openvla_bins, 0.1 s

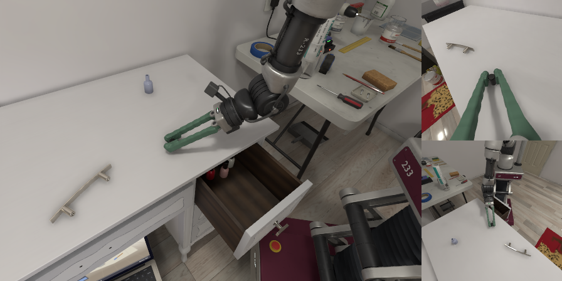R -99 4 599, -86 40 31, -10 -74 67, 12. Camera 671, 9 -67 -73

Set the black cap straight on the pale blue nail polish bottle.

128 128 128 128 128 128 1
